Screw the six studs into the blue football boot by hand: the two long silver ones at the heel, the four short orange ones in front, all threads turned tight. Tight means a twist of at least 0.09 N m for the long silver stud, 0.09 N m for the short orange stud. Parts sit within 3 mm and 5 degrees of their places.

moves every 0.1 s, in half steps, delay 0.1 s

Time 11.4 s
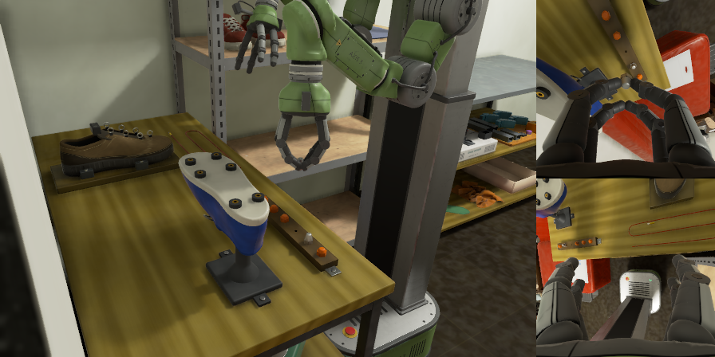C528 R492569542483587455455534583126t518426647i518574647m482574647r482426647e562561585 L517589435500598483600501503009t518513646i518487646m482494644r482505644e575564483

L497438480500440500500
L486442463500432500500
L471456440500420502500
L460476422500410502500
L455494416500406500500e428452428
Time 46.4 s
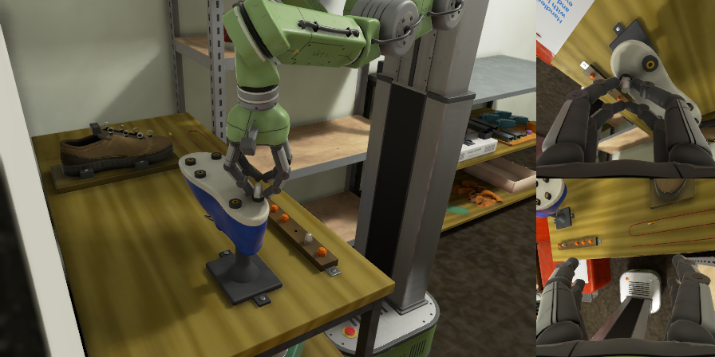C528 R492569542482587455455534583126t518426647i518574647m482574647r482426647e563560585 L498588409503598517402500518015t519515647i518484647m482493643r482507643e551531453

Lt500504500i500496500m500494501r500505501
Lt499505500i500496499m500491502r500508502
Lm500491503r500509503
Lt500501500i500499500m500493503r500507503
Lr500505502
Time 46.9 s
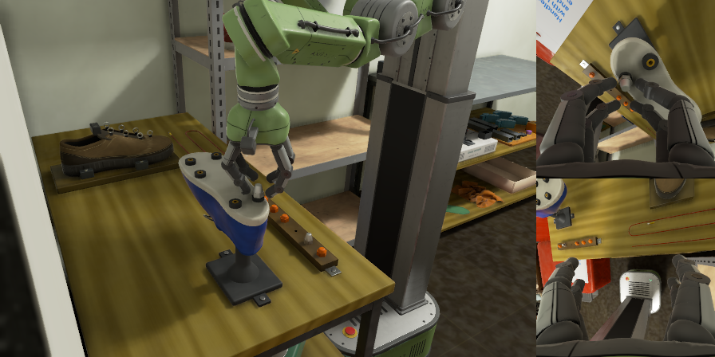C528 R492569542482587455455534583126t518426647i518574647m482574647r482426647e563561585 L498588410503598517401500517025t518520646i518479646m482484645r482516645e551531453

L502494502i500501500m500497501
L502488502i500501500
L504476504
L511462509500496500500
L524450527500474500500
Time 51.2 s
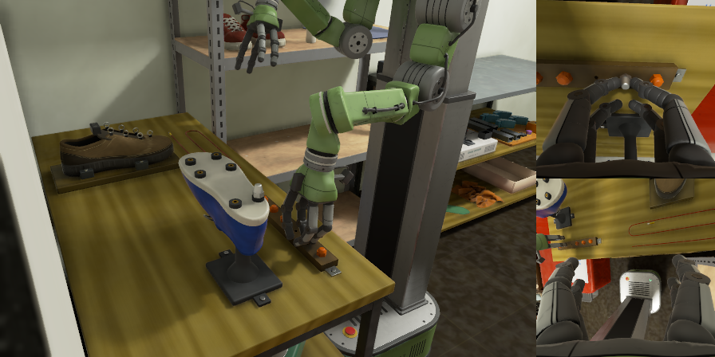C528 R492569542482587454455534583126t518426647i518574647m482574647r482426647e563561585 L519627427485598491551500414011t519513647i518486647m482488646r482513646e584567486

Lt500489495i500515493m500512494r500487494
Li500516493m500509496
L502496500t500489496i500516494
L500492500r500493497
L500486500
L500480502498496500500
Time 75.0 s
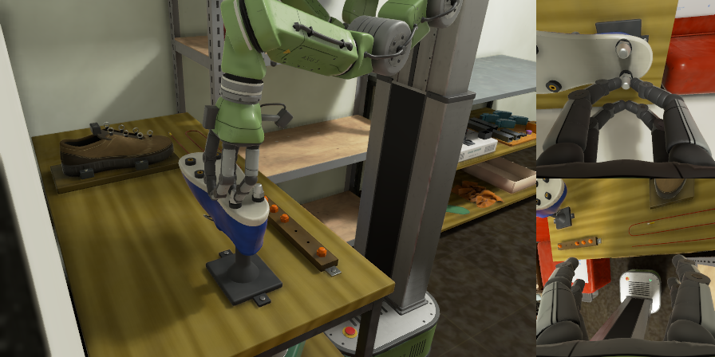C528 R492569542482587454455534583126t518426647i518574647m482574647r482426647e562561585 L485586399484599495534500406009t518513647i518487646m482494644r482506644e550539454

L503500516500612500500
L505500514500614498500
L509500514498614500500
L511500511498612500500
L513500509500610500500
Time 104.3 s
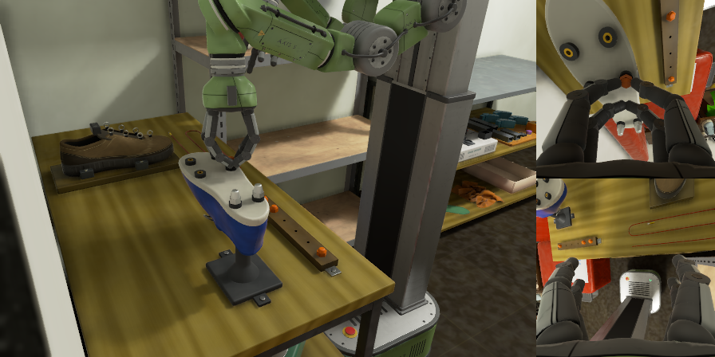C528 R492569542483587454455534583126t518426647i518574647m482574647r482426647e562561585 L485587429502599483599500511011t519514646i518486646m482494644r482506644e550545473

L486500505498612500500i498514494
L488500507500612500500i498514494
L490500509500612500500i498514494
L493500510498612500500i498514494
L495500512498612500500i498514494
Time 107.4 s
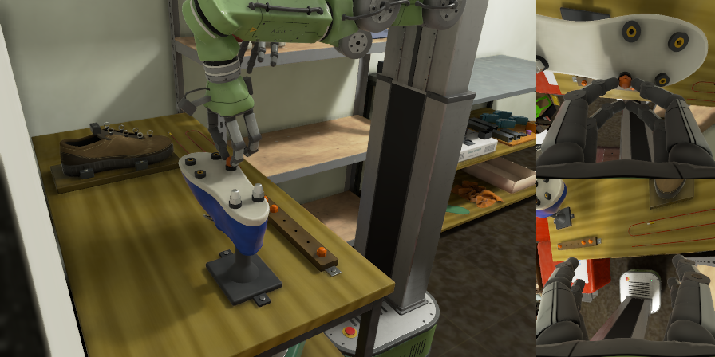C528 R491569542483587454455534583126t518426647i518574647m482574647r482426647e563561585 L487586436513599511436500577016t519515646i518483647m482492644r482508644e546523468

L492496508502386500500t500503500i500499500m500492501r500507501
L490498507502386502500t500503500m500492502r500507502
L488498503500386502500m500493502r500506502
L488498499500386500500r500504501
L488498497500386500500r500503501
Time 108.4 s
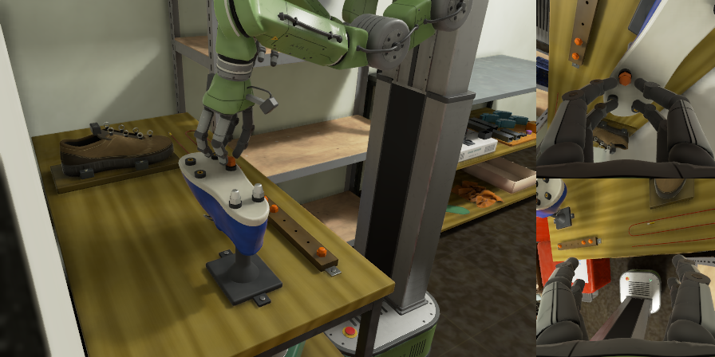C528 R492569542483587454455534583126t518426647i518574647m482574647r482426647e563561585 L480586435484598508456500410023t519519646i518481647m482481646r482519647e554541470

L501500488500386502500
L503498488500386502500
L507498488500388500500
L509498489502388500500
L512500491502386502500
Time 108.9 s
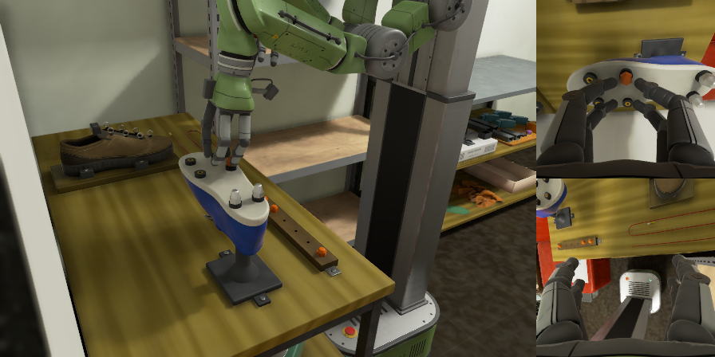C528 R492569542483587454455534583126t518426647i518574647m482574647r482426647e563561585 L480586431485598490553500415023t519519646i518481647m482481646r482519647e554546473

L514500493500386502500
L516500497500386500500
L516500499500386500500
L516500501500386500500
L516504503500388500500
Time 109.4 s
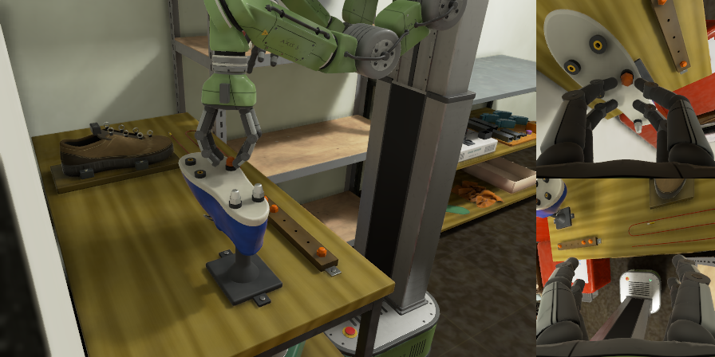C528 R492569542482587454455534583126t518426647i518574647m482574647r482426647e563561585 L484586429500598482600500501023t519519646i518481647m482481646r482519647e550546473

L514504507502388502500
L513504509500396502500
L510504507500412500500
L508504506500442500500
L504500504500474500500
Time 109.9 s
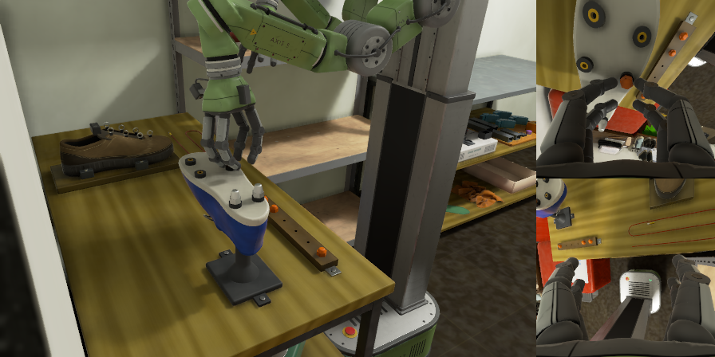C528 R492569542482587454455534583126t518426647i518574647m482574647r482426647e563561585 L487587431514598489559500581023t519519646i518481647m482481646r482519647e546544471

hold
L502498502
hold
Lt500495500i500505500m500504500r500495500
L502500502500502502500
L502500500500506502500t500495500i500505500m500504500r500495500
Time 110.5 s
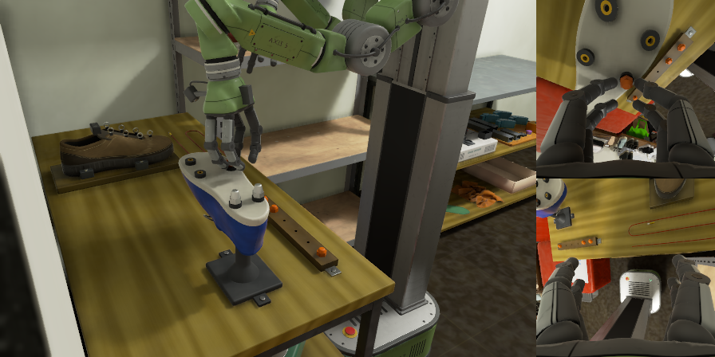C528 R492569542483587454455534583126t518426647i518574647m482574647r482426647e563561585 L488588431515598491549500587021t519518646i518482647m482481646r482518647e545544471

L502498500500510500500t500501500i500505500m500504500r500496500
L500498498500522500500t500499500i500501500m500501500r500499500
L498500496500542500500t500493497i500509496m500507497r500492496
L496500496500566500500t500487495i500516493m500514494r500485493
Re498502500 L494498494500588500500t500484493i500521490m500518491r500481491e515500509
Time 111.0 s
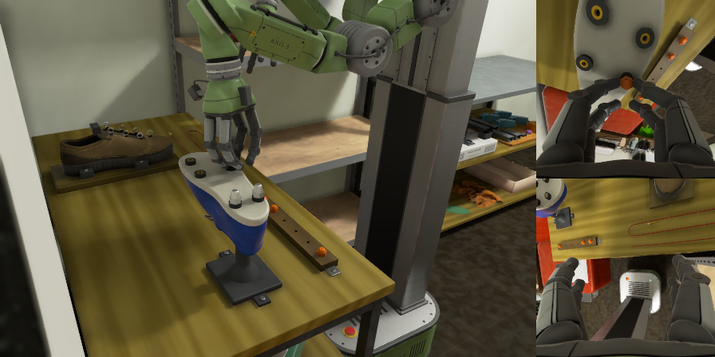C528 R492569542483587454455534583126t518426647i518574647m482574647r482426647e563561585 L487588431513599489563500577014t519516647i518486647m482487646r482512646e546544471

L490498495500602500500m500513494r500487494
L488496497498608500500t500484493m500512494r500488494
L488496499498610500500
L488498501498610500500
L488498505500610500500
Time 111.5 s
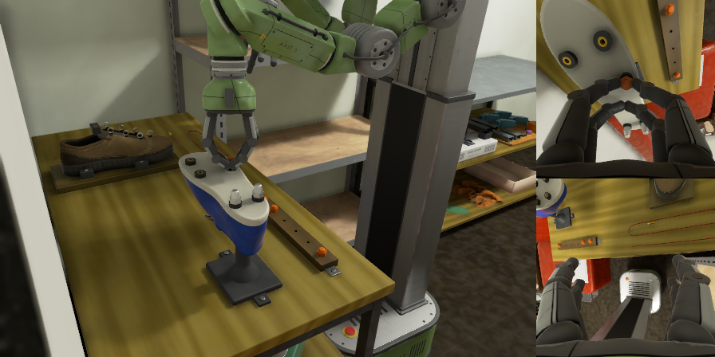C528 R492569542483587454455534583126t518426647i518574647m482574647r482426647e563561585 L484588429498598483599500489011t519514646i518487646m482493643r482504643e552546474

L488496507500610500500
L490498509500610500500
L493498510498610500500
L495496512498610500500
L495496514500610500500
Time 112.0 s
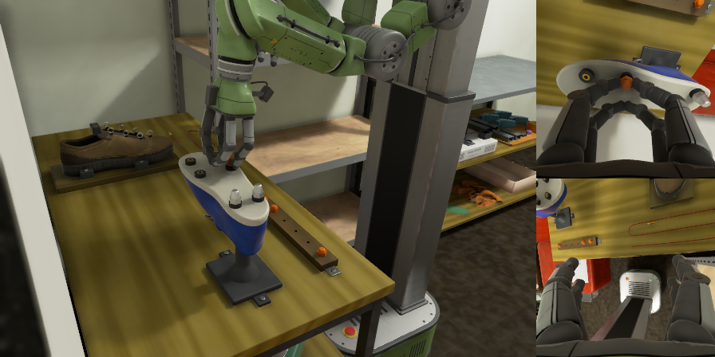C528 R492569542483587454455534583126t518426647i518574647m482574647r482426647e563561585 L481588431485598491554500416011t519514646i518487646m482493643r482504643e555547473

L499498514500610500500
L501498514500610500500
L503498514498610500500
L507498514498610500500
L509498512500610500500
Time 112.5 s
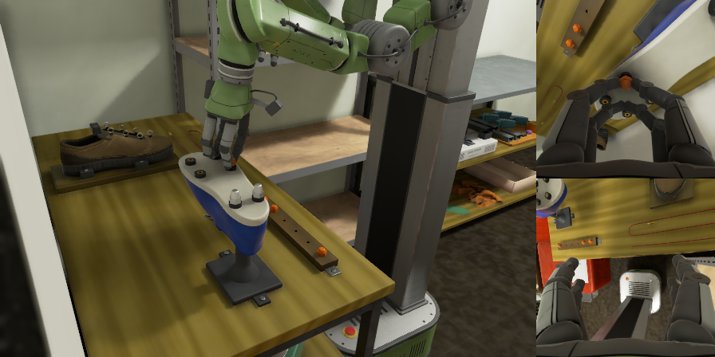C528 R492569542482587454455534583126t518426647i518574647m482574647r482426647e563561585 L480588435484598507460500408011t519513646i518486646m482493643r482504643e554543471

L511498509500610498500
L512498507498610498500
L514498505498612500500t500487494i500522490
L514498503500612500500
L514498501500612500500
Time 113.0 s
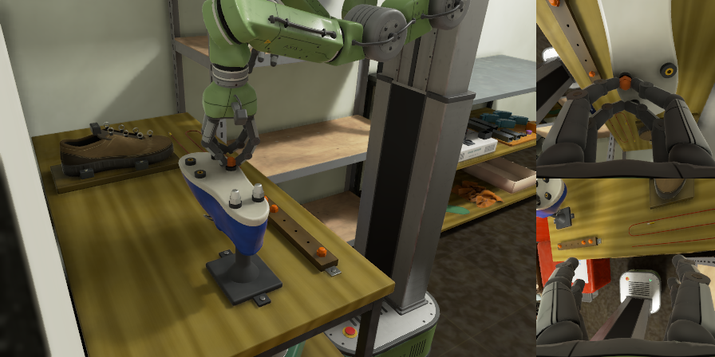C528 R492569542482587454455534583126t518426647i518574647m482574647r482426647e563561585 L483588437496598517402500482011t519513646i518486646m482493643r482504643e550535468

L514498497498610500500
L512498495498610500500
L512498493498604498500
L510496493498592498500
Re498502500 L506498494498564500500e492470504
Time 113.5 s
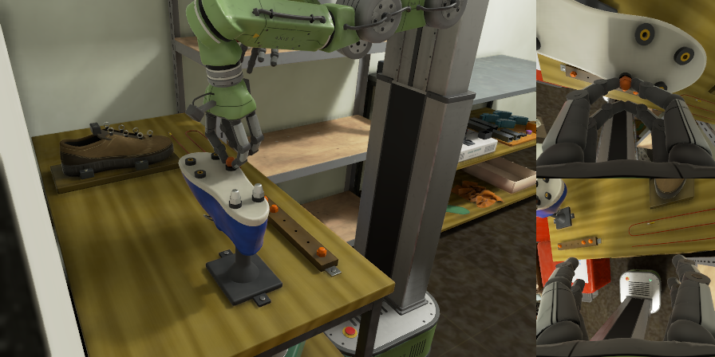C528 R492569542482587454455534583126t518426647i518574647m482574647r482426647e563561585 L487588436512599513430499571011t519513646i518486646m482493643r482504643e546527467

L502498498500532500500
hold
hold
hold
Lt500493497i500512495m500506497r500494497
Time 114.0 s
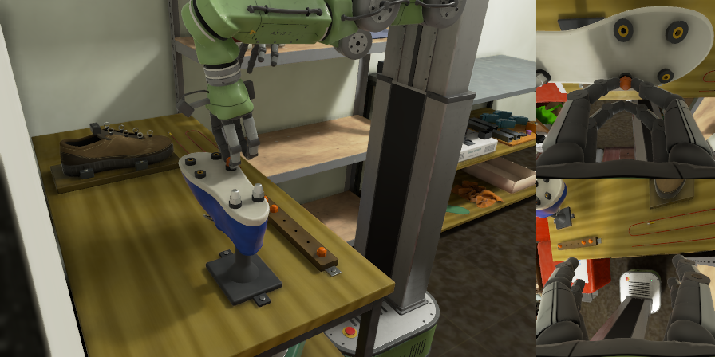C528 R492569542482587454455534583126t518426647i518574647m482574647r482426647e563561585 L488588435515598508454499589011t519513646i518486646m482493643r482504643e545523468

L500498502498496500500t501500500i500501500m500501500r500499500
L500496502498486500500t500501500i500499500m500499500r500501500
L498494504500470500500t500501500i500499500m500499500r500502500
L496494506500436500500t500502500i500498500m500498500r500502500
L494492508500404500500t500502500i500498500m500497500r500502500
L493494510502388502500t500503500i500497500m500497500r500503500
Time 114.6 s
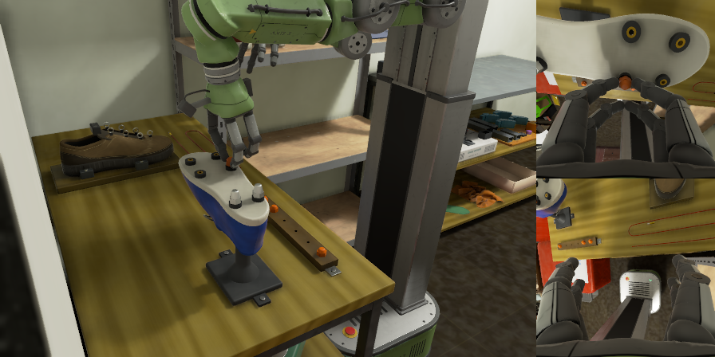C528 R491569542483587454455534583126t518426647i518574647m482574647r482426647e562561585 L487587436513599511435500576017t519516647i518483647m482491643r482507643e546524468

L490496509502384502500i500498499m500497500r500504500
L490498505502384500500m500496501r500506501
L488498501500386500500m500495502r500507502
L488500499500386500500m500495502r500507502
L490498497500386500500t500501500i500500501m500496502r500505502
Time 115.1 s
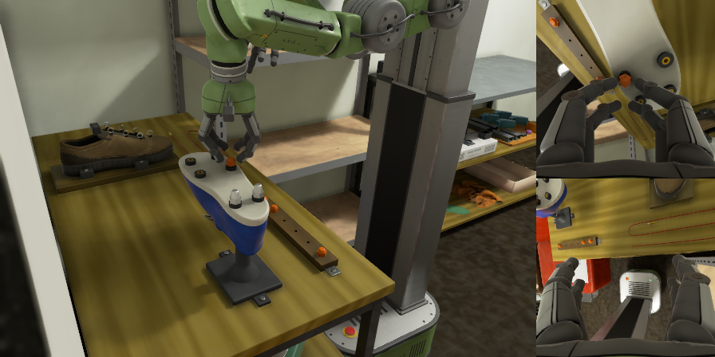C528 R492569542482587454455534583126t518426647i518574647m482574647r482426647e563561585 L483586437497598517401500485022t519519647i518481646m482486644r482513644e550533468

L492498492502384500500m500497501r500504501
L491498490502384502500r500502501
L493498490500384502500
L497500488500386500500m500499501r500501501
L501500488502384500500
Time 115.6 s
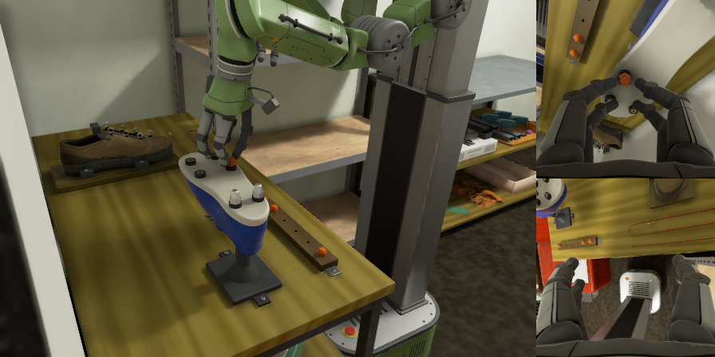C528 R492569542483587455455534583126t518426647i518574647m482574647r482426647e562561585 L480586435484598506462500408023t519520647i518481647m482482646r482519646e554542471

L501498488502384502500m500499500
L505498488500384500500
L507498488500386500500
L512498491500386500500
L514500493500386500500
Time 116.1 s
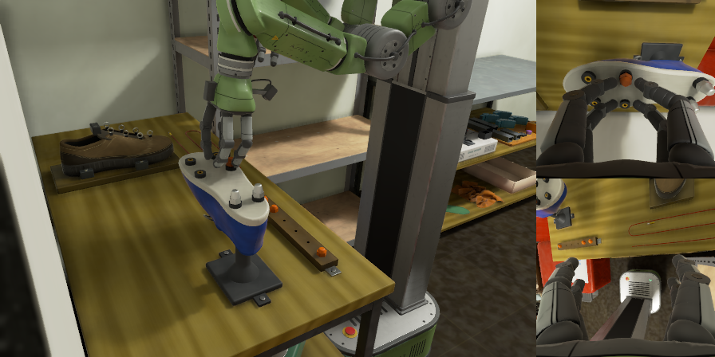C528 R492569542483587454455534583126t518426647i518574647m482574647r482426647e562561585 L481586431486598490560500420023t519520647i518481647m482481646r482520647e554546473

L514498493500384502500
L514498497502384502500
L516498501502386500500
L516500503500386500500
L516504505500386500500
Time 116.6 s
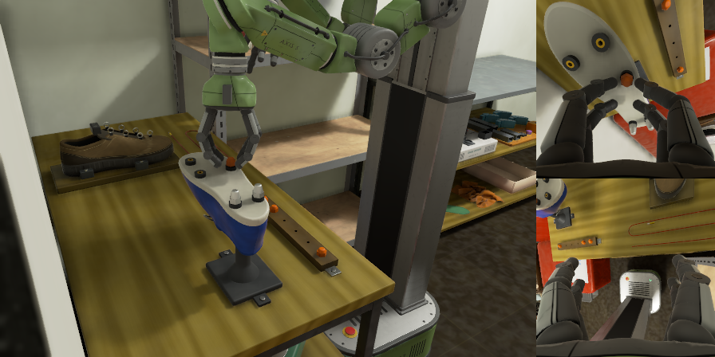C528 R492569542482587454455534583126t518426647i518574647m482574647r482426647e562561585 L484586429501599483600500510023t519520647i518481647m482480646r482520647e550545473

L514504507500388500500
L510504507500404500500
L508504508500424500500
L506502506500458502500
L504500504500484502500
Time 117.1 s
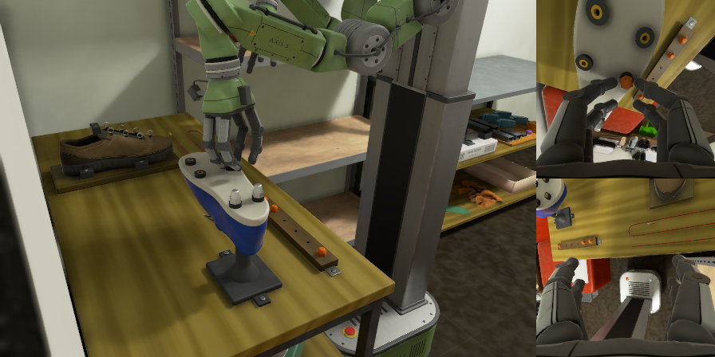C528 R492569542482587454455534583126t518426647i518574647m482574647r482426647e563561585 L487588431515598490555500584023t519520647i518481647m482480646r482520647e545543471

L502498502500498500500
hold
hold
L502498500500502500500t500497500i500504500m500502500r500497500
L502498498500506500500t500495500i500506500m500505500r500494500
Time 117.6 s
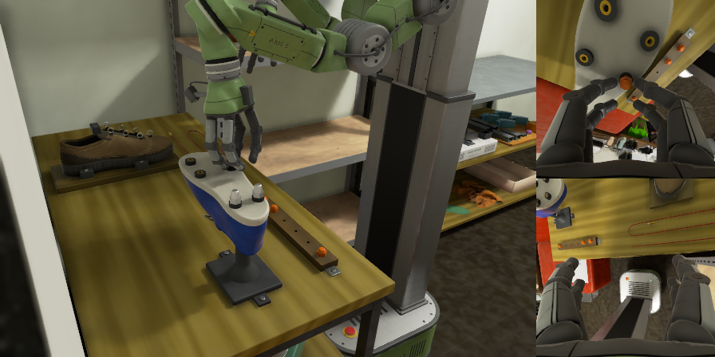C528 R492569542482587454455534583126t518426647i518574647m482574647r482426647e563561585 L488588431515598491548500587023t519520647i518481647m482480646r482520647e545543471

L502498498500510500500i500506500
L500498500500516500500t500495500i500505500m500505500r500494500
L498498498500532500500t499500500i500501500m500505501
L498498496500550500500t500494498i500509496m500507498r500493497
L496498494500576500500t500488495i500517492m500513494r500486493
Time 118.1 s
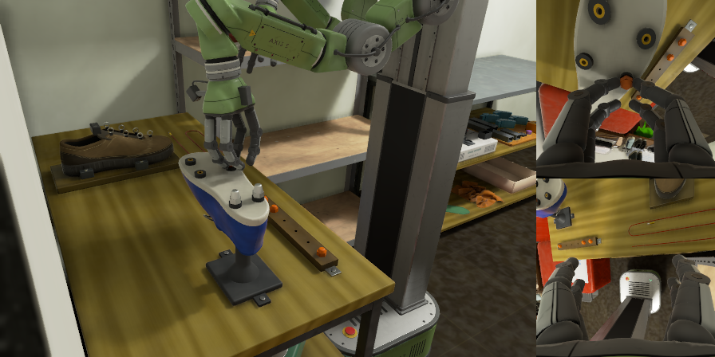C528 R492569542483587454455534583126t518426647i518574647m482574647r482426647e563561585 L487588431514598490560500580015t519516647i518485648m482486647r482512647e546544471

L492498494500598500500t500484493i500523489m500517490r500482490
L490498497500608500500m500513493r500486493
L488498499500610502500t500484493i500523490m500513494r500487494
L488496501500610502500
L488496503498610500500
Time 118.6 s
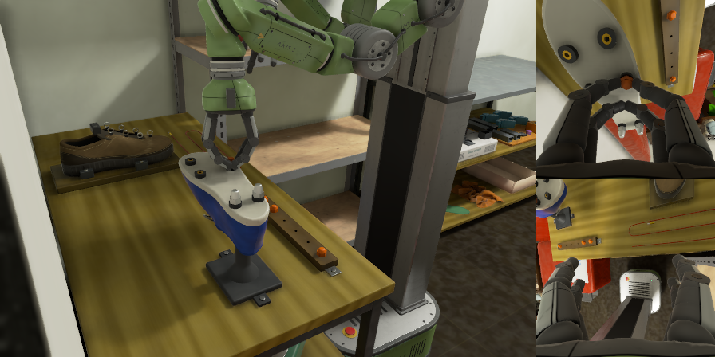C528 R492569542483587454455534583126t518426647i518574647m482574647r482426647e563561585 L484588429502599483600500509011t519515647i518487646m482494643r482505643e550546473

L488498505498610500500
L490498507498610500500
L493498510500610500500
L493498510500610500500
L495498512500610500500
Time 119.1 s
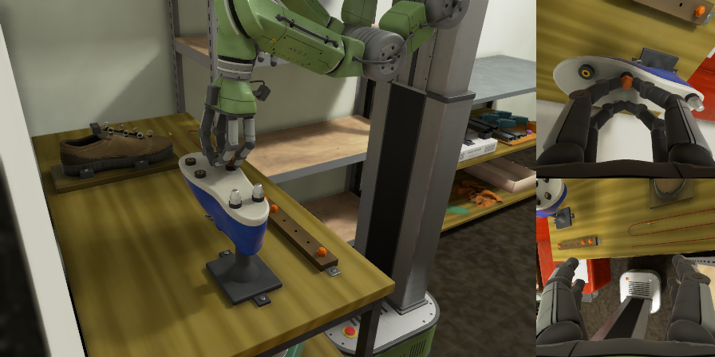C528 R492569542483587454455534583126t518426647i518574647m482574647r482426647e562561585 L481588431486598489562500422011t519515647i518487647m482494644r482505643e554548473

L499498512498610500500
L501498512498610500500
L503498512498610500500
L505498512500610500500
L507498512500610500500
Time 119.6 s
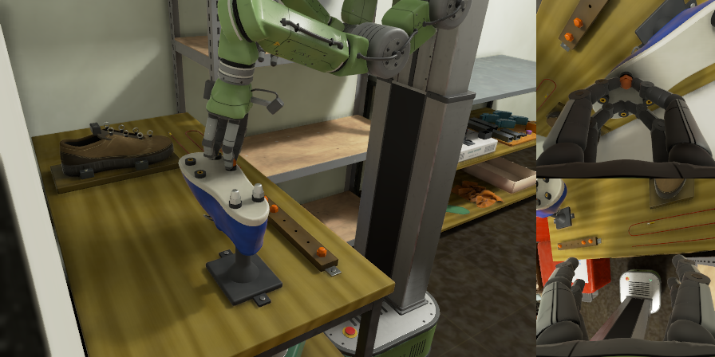C528 R492569542482587454455534583126t518426647i518574647m482574647r482426647e562561585 L480588435483598505469500405011t519514646i518487647m482494644r482505643e554545471

L511498509498610500500
L510498507498612500500
L512498505498612498500
L512498503498610498500
L514498501498610500500
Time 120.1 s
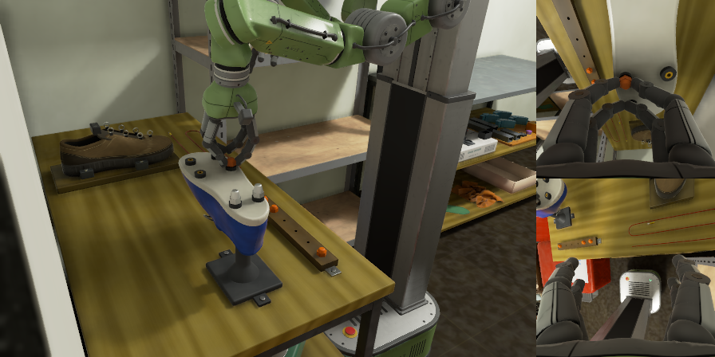C528 R492569542482587454455534583126t518426647i518574647m482574647r482426647e562561585 L483588437495598517404500473011t519513646i518486647m482494644r482505643e550537468

L514498497500610500500
L514498495500612500500
L512498493498610500500
L510498493498598500500
L506498494498580500500
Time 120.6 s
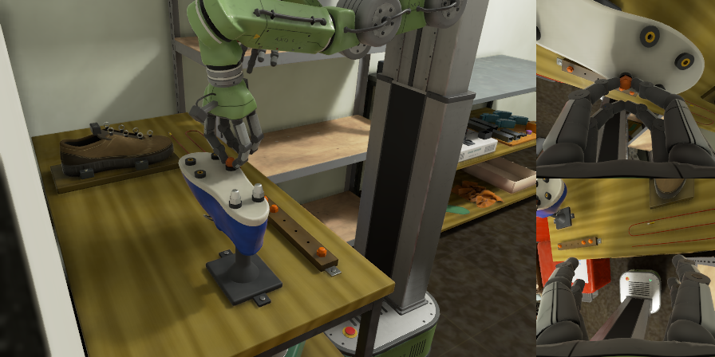C528 R492569542482587454455534583126t518426647i518574647m482574647r482426647e562561585 L487588437511599513424499565011t519513646i518486647m482494644r482505643e547529467

L504498496500548500500
hold
Lt500486494i500524488
hold
Lt500489495i500519491m500510495r500490495
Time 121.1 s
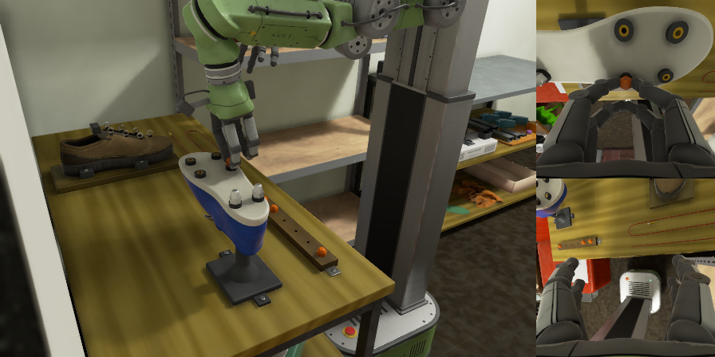C528 R492569542482587454455534583126t518426647i518574647m482574647r482426647e562561585 L488588435515599508454499589011t519514646i518486647m482494644r482505643e546526468

Lt500496499i500506498m500503499r500497499
L500496502500496500500t500500499i500499500m500499500r500501500
L498494502500486498500t500501500i500498500m500499500r500501500
L498494504500470498500t500501500i500498500m500499500r500502500
L496494508500438500500t500502500i500498500m500498500r500502500
Re498502500 L495494510500406500500t500504500i500495500m500494501r500507501e510508497
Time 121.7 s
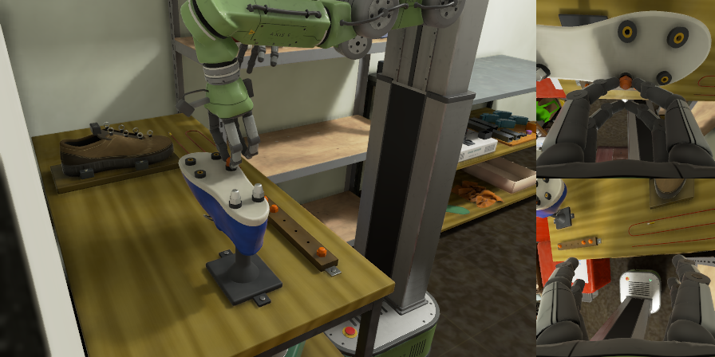C528 R492569542483587454455534583126t518426647i518574647m482574647r482426647e562561585 L487587435515598510445500584016t518516647i518484648m482491644r482507644e545526468

L492494508500388500500i500497500m500492502r500509502e514516497
Re498500500 L490494507500384500500i500498499m500492502r500509502e516528499
L490498505500384500500i500500499r500507502e518538501
L488498501500386502500m500497501
L488500499502386502500
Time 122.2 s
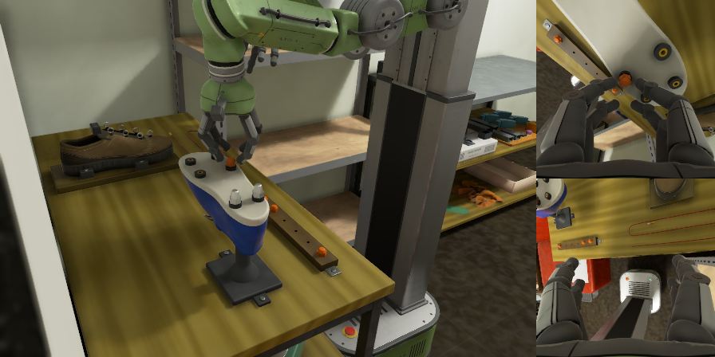C528 R492569542483587454455534583126t518426647i518574647m482574647r482426647e562561585 L484586437501599517400500505023t518520647i518480647m482483646r482517646e549532467

L488498497502384502500m500499500
L492498494502384500500m500499500r500501500
L494500492500386500500
L493498488500386500500
L497500488502384500500
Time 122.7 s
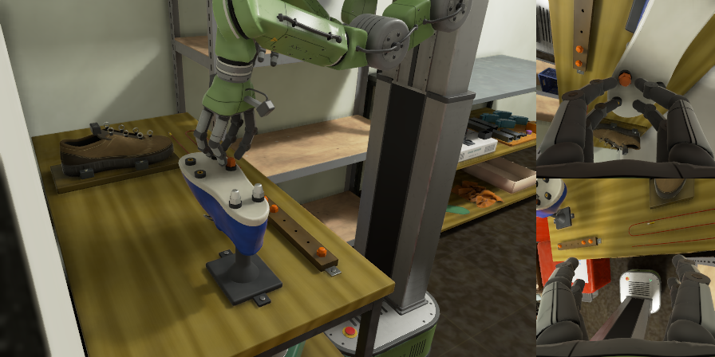C528 R492569542483587455455534583126t518426647i518574647m482574647r482426647e562561585 L481586436485598510444500417023t518520647i518480647m482481647r482519647e554542470

L499498488502384500500
L503500488500384500500
L505498488500386500500
L507498488500386502500
L509498489500386502500
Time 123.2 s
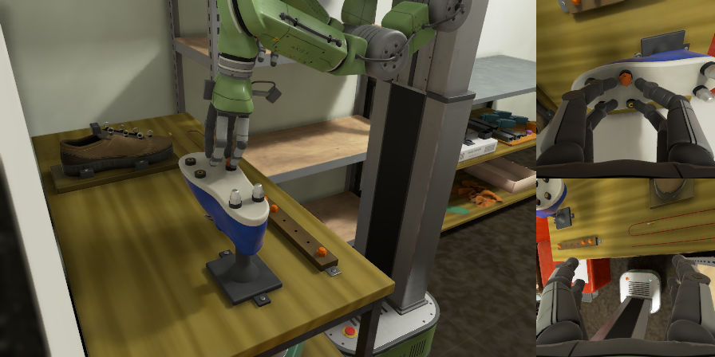C528 R492569542483587455455534583126t518426647i518574647m482574647r482426647e562561585 L480586432484599493542500409023t518520647i518480647m482481647r482519647e555547473

L512500493500384500500
L514498495502384500500
L516500497502386500500
L516500499500386500500
L516500503500386500500
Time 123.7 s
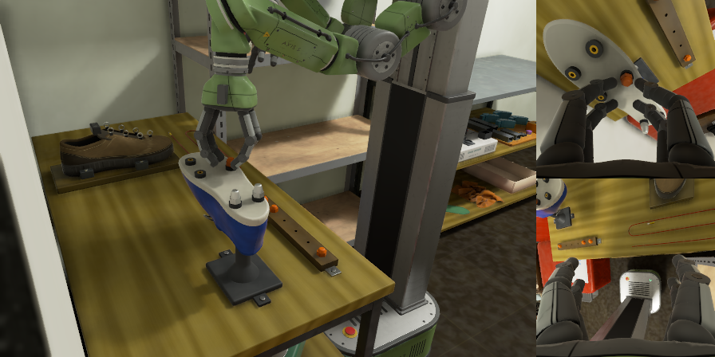C528 R492569542483587454455534583126t518426647i518574647m482574647r482426647e562561585 L484586429500599483600500499023t518520647i518480647m482481647r482519647e550546473

L516502505500386500500
L514504507500388500500
L510504507500402500500
L508504508500424502500
L506502506500458502500
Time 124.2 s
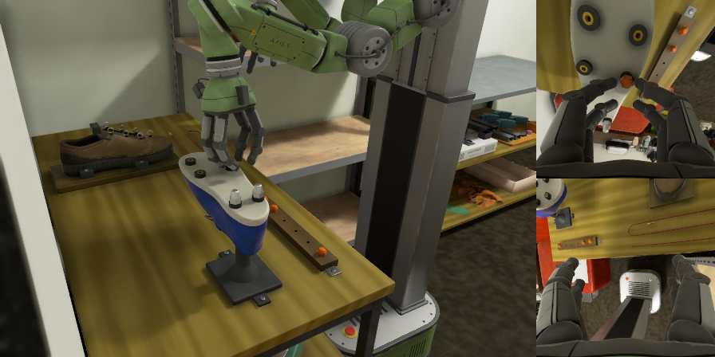C528 R492569542482587454455534583126t518426647i518574647m482574647r482426647e562561585 L487587431513598489564500577023t518520647i518480647m482481647r482519647e546544471

L504500504500484500500
hold
hold
L502498500500504500500t500496500i500503500m500503500r500497500
L502498500500506500500t500494500i500505500m500505500r500495500
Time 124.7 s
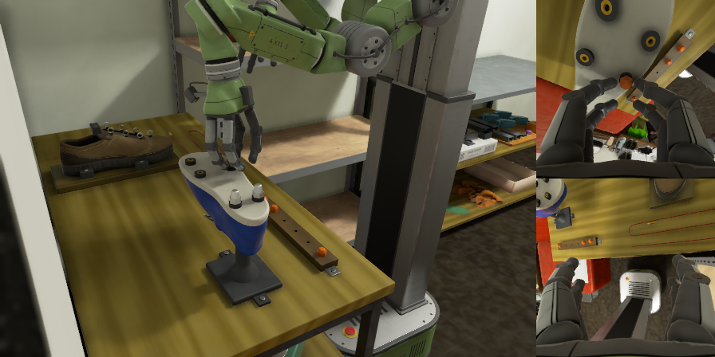C528 R492569542482587454455534583126t518426647i518574647m482574647r482426647e562561585 L488588431515598492548500588023t518520647i518480647m482481647r482519647e545544471

L502498500500510500500t500494500i500505500m500505500
L500498500500516500500t500499500i500505500m500505500r500495500
L498498498500532500500t500497499i500502499m500502499r500498499
L498498496500552500500t500491496i500510496m500509496r500491496
L496498494500576500500t500486494i500517492m500516493r500485493
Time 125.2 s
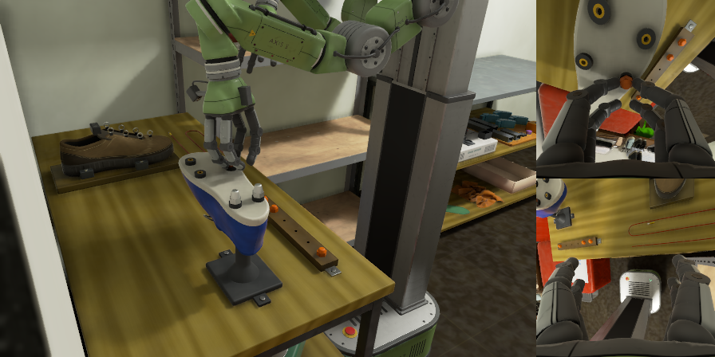C528 R492569542483587454455534583126t518426647i518574647m482574647r482426647e562561585 L487588431514598490560500580015t518516647i518485647m482487646r482513646e545544471

L492498494500596500500t500484493i500520491m500517492r500483492
L488498495500608502500i500520491
L488498497498610502500t500484493i500520491m500512494
L488498501498610500500e520504507
Re502498500 L488498503498610500500e520498503
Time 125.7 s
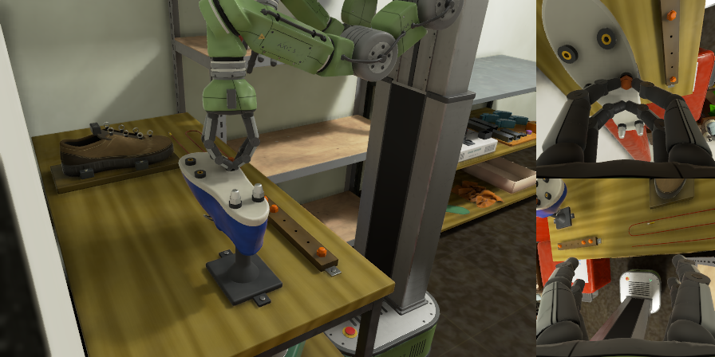C528 R492569542483587454455534583126t518426647i518574647m482574647r482426647e562561585 L484588429501599483600500509011t519514647i518487646m482495643r482506643e550547473

L488498505500608500500
L488498509500610500500
L491498511500610500500
L493498512500610500500
L495498512500610500500
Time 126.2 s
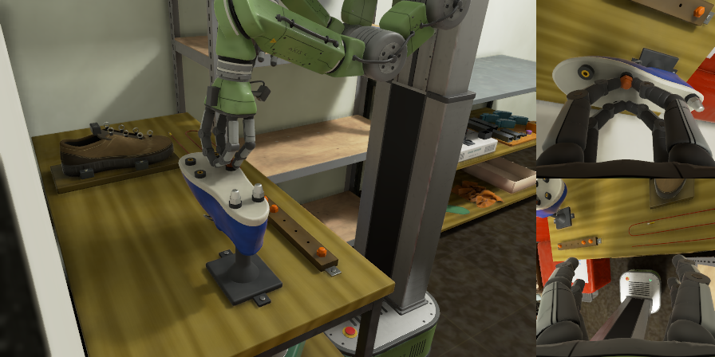C528 R492569542482587454455534583126t518426647i518574647m482574647r482426647e562561585 L481588431486599489562500422011t519514647i518487646m482495643r482506643e554547473

L497498514498610500500
L501498514498610500500
L503498514500610500500
L505498514500610500500
L507498514500610500500
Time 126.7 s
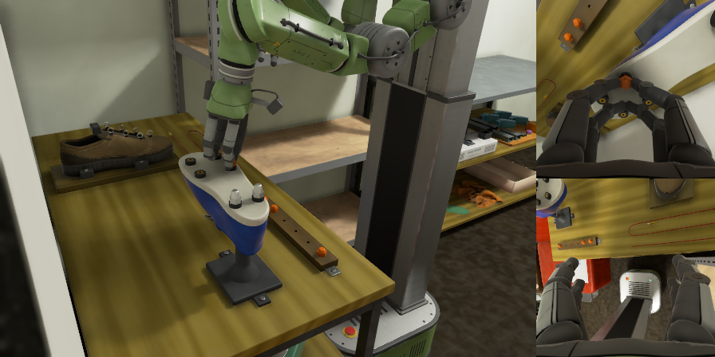C528 R492569542482587454455534583126t518426647i518574647m482574647r482426647e562561585 L480588435483598505469500405011t519513646i518486646m482495643r482506643e554544471

L511498511498610500500
L513498509498610498500
L512498507498610498500
L514498505500610498500
L514498501500610500500
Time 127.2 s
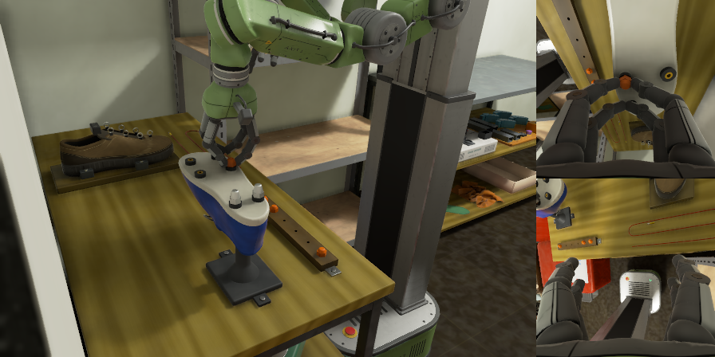C528 R492569542482587454455534583126t518426647i518574647m482574647r482426647e562561585 L483588437495599516404500473011t519513646i518485646m482495643r482506643e551537468

L514498499500610500500
L514498495498612500500
L514498493498610500500
L510498493498598500500t500486494i501522490
L508498494500580500500
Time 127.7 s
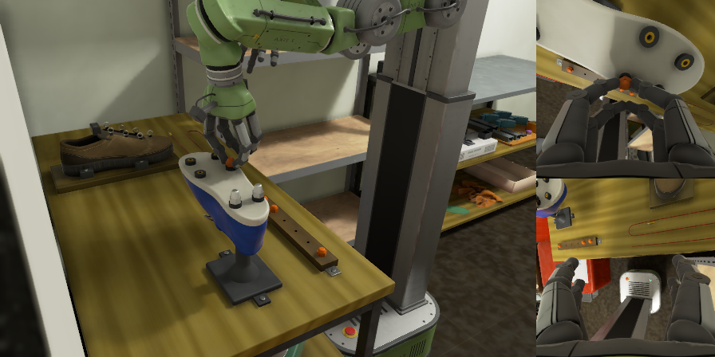C528 R492569542482587454455534583126t518426647i518574647m482574647r482426647e562561585 L487588437511599513424500565011t519513646i518485646m482495643r482506643e547528467

Re498502500 L506498496500548500500e494476502
hold
hold
L500498500500500500500
hold
